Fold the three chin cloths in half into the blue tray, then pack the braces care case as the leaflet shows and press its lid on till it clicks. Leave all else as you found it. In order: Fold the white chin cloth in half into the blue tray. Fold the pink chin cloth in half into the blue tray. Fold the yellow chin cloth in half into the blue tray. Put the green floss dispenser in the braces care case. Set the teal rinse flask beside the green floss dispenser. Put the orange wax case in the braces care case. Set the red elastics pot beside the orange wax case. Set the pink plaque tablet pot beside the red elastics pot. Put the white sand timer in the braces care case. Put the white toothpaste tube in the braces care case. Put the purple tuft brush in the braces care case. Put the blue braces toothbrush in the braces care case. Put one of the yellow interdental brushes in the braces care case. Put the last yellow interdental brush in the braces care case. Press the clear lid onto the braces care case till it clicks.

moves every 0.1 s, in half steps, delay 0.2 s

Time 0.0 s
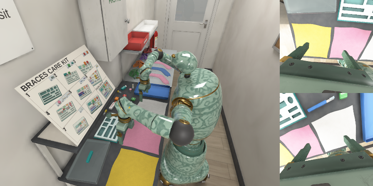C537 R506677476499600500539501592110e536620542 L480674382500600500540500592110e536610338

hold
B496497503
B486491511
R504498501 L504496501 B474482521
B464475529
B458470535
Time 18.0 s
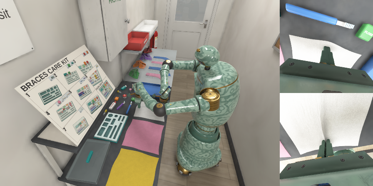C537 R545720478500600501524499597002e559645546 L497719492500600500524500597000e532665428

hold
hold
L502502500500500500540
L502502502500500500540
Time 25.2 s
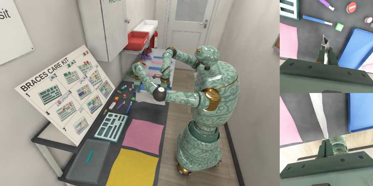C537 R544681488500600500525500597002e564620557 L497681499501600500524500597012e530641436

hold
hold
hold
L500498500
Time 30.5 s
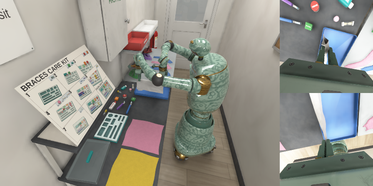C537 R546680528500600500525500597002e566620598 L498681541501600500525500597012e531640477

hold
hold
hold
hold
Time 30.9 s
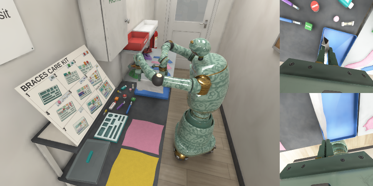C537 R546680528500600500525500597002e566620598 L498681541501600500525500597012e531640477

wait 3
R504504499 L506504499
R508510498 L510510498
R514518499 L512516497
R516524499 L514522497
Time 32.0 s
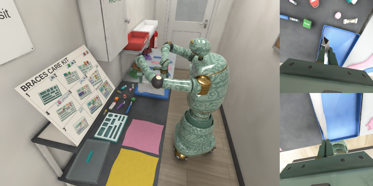C537 R549687528500600500525500597002e565624598 L502688540500600500524500597012e531644474

R506530511496500501500 L505530511497500503500
R505530515494500501500 L505528515497498503500
R506526519494500501500 L507526521494498501500
R507522521494500501500 L507522523494500501500
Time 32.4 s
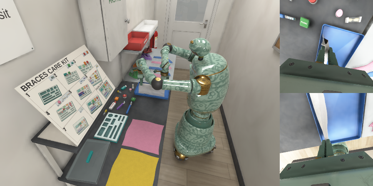C537 R550694531499600498525502597002e565628602 L503694542499600498524502597012e531648476

R508518525494500501500 L508520525494502501500
R508518527494500501500 L508518527494500501500
R508518527492500502500 L508518527493500504500
R508518525492500502500 L508518525493500504500
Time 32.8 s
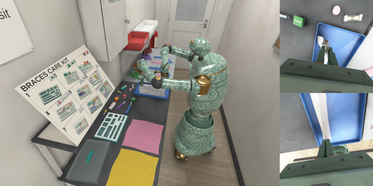C537 R551699536498600493524507597002e566632610 L504699548499600493524507597012e532650484

R510518525492500502500 L508518525492500502500
R510520525492500502500 L510520525492500502500
R507520523492500502500 L509520523492500502500
R507520523490500502500 L507520523490500502500
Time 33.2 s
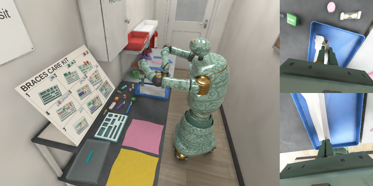C537 R553703541497599487524513596002e568636618 L506703553497599487524513596012e534651492

R507518523490500502500 L507520523490500502497
R508520525490500502500 L508520525491500504500
R507520523492500502500 L507520523493500504497
R509520523492500502500 L507522523492500502500
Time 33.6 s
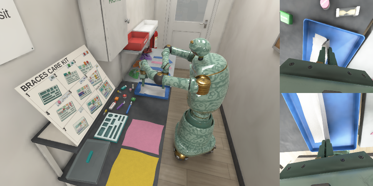C537 R554708547495598480524520595002e572641627 L507708558495598480523521595009e538653502

R507520523493500504500 L507524523492500502497
R507522523492500502500 L509522523494500501500
R506520519494500501500 L507520521495502503500
R506518517494500501500 L504520518495502503500
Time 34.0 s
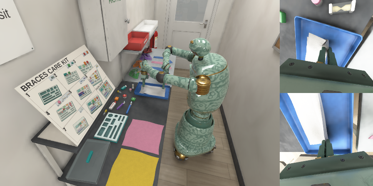C537 R556713552494597475523526594002e577646634 L508713563494597475523526594008e544655512

R505514513496500501500 L505516513496500501500
R504510509496500501500 L504510509
R503504503 L503504503498500502500
hold
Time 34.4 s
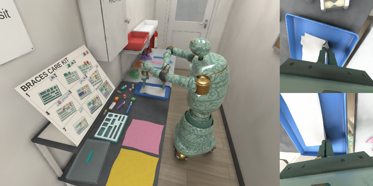C537 R556716555493596472523529593002e581649638 L509716567493596472523529593008e551657520

L502500500500500500500
hold
hold
L500498500
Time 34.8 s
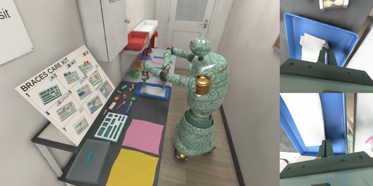C537 R556716555493596471523529593002e581649639 L509717567493596472523529593008e551657521

hold
R500500502500500500524 L502498502500500500522
R500498502502500500500 L503498503502500500500
R503498503504500499500 L501496506504500499500
R503496505506500499500 L502494508506500499500
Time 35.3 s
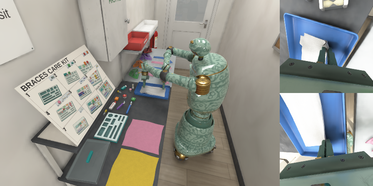C537 R556716555493596472523529593022e581648639 L509716567493596472523529593028e552657521

R502496508506500499500 L504492509506500499500
R502494508506500501500 L502492508506500499500
R503492505506500499500 L501492506506500499500
R503492503506500499500 L501490504504500499500
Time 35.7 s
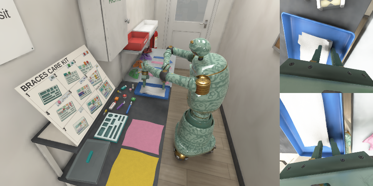C537 R557716557494597475524525594026e580647638 L510715569494597476524525594030e551657520

R500494502 L500492502502500500500
R502496502 L502496502502500500500
hold
hold
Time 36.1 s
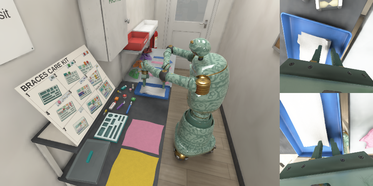C537 R557714558494597478524522595026e580645637 L510714570495597478524523594030e550656519

R500488500504500499500 L500488500502500500500
R500476502508500498500 L500474500506500499500
R502464502509500496500 L502462500510500498500
R500456500511500495500 L502456498512500497500
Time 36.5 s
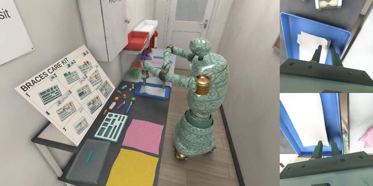C537 R557713558495598480524521595026e579643636 L510713570495598479524521595030e548655517

R499454494512500497500 L499452494512500497500
R497456486510500498500 L497452484512500497500
R495458477510500498500 L494454473510500498500
R492458465510500498500 L492458463510500498500
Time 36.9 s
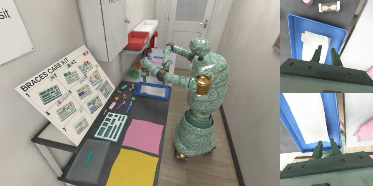C537 R557704557497599488524513596026e577635632 L510704569497599488524513596030e541651508

R487462452510500498500 L490462453510500498500
R486466444510500498500 L486464444508498498500
R487472439508500498500 L485470440507500496500
R487480441506500499500 L487478443507500496500
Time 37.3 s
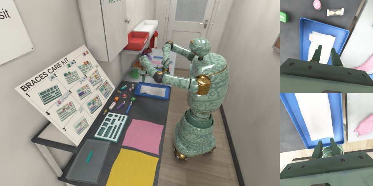C537 R554695549499600495524505597026e571628619 L508695560498600495524505597030e534647493

R489486451504500499500 L489486451
R492492463504500499500 L492490463502500500500
R496496480 L496494480502500500500
hold
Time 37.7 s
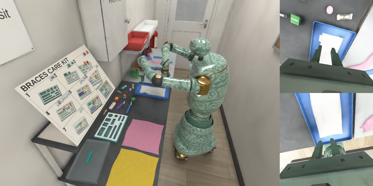C537 R552691537500600500525500597026e567625606 L505691549500600499524501597030e531646481

hold
hold
hold
B500504500
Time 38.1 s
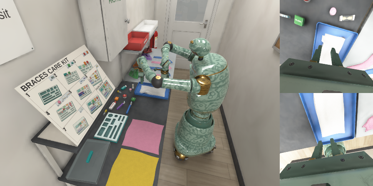C537 R551691536501600500525500597026e566625605 L504691547500600500524500597030e531647480

B499511500
B498520500
B498528500
B497534500
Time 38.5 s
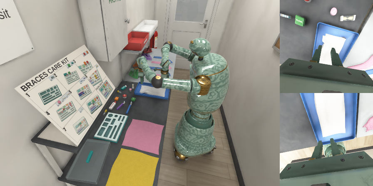C537 R551691531501600500525500597026e566625601 L504691543500600500524500597030e531646476

B497541500
R502498500 B496547500
B496552500
B495556501
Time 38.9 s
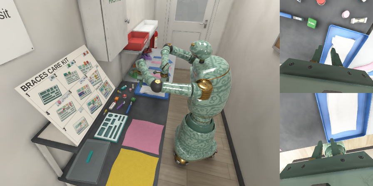C537 R548691517501600500525500597026e563625584 L501691529500600500524500597030e528646458

B495559501
B495562501
B495563500
B495563500
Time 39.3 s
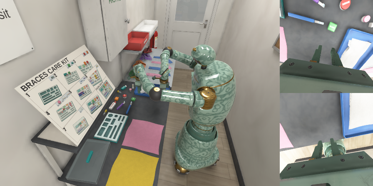C537 R544691492501600500524500597026e558625558 L497691504500600500524500597030e524646433

B495562501
B495560501
B496557500
B496552500
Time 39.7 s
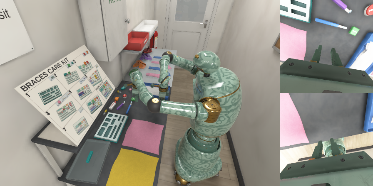C537 R539691465501600500524500597026e554625532 L492691476500600500524500597030e519646406

B496547501
B496542501
B497535500
B498528500
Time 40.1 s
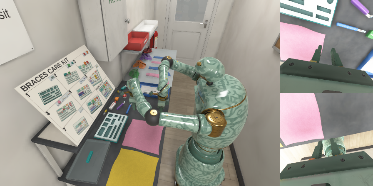C537 R536691443501600500524500597026e550625511 L489691454500600500524500597030e516646385

B499520500
B499513500
hold
hold
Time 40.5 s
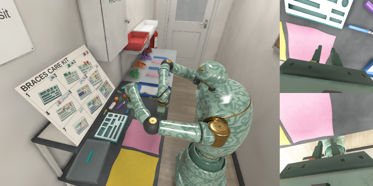C537 R534691432501600500524500597026e549625501 L487691443500600500524500597030e514647376

hold
hold
hold
R497504488500500500529 L497504488500500500525
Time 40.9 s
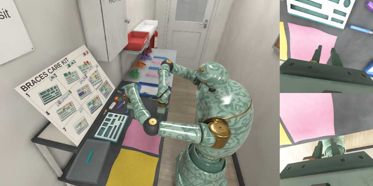C537 R534691431501600500524500597026e549625501 L487691443500600500524500597030e514646376

R492512475 L493512479
R489520461 L488520466
R488526454 L487526458
R487534450 L486534454
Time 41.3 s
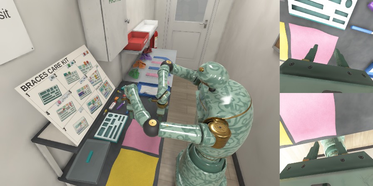C537 R533693428501600500524500597055e547627496 L486693440500600500524500597055e514648372

R485540450 L484540456
R487544458 L486544462
R491544467498500502500 L491546469
R495548479 L495546479
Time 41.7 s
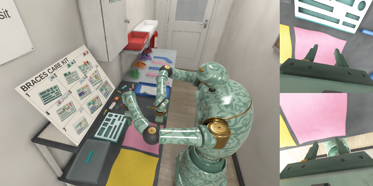C537 R529701417501600500524499597055e544632485 L482701430500600500524500597055e514654364

R497550486 L497548488
R499548494 L499548494
R500544498 L500544498
R502536500 L500534500500500502500
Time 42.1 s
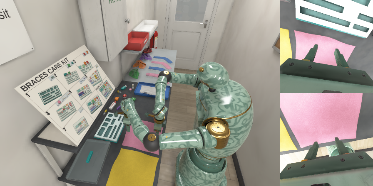C537 R528712413500600500524500597055e543639481 L481711426501600500524500597055e514661361

R502526500 L502524500
R502514500 L502512500
hold
hold
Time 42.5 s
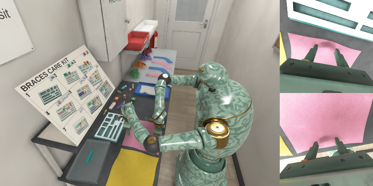C537 R528719413500600500524500597055e543643481 L481719426500600500524500597055e515664361

hold
R500500500 L502500500
R500504500 L500504500
R502506500 L500506500
R502506500 L502506502
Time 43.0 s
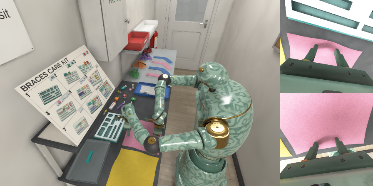C537 R528720413500600500524500597055e543643480 L481719426500600500524500597055e515665361

R502506500 L502506500
R502508500 L502508500
hold
hold
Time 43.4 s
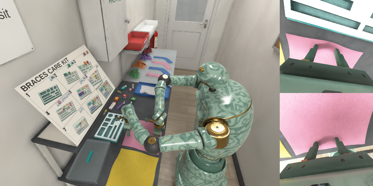C537 R528720413500600500524500597055e543644480 L481720426499600500524500597055e515665361

hold
hold
R502506500502500500492 L502508502502500498492
L502506502
L503506503502500498492
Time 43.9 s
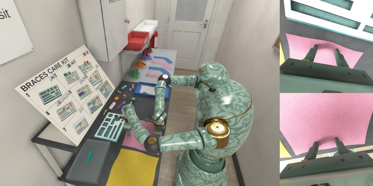C537 R528720413500600500524500597054e543644480 L480720426499600499524501597048e515665362

R503506503500500500492
L503506503502500500492
R500506502502500500492
L503506503502500498492
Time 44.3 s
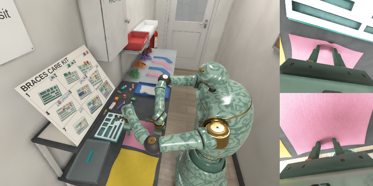C537 R528720412499600499524501597039e543644481 L480720426499600499524501597034e515665362

R500506502500500498492
L502506502502500500492
R503506503502500500492
R502508502 L502508500502500498492
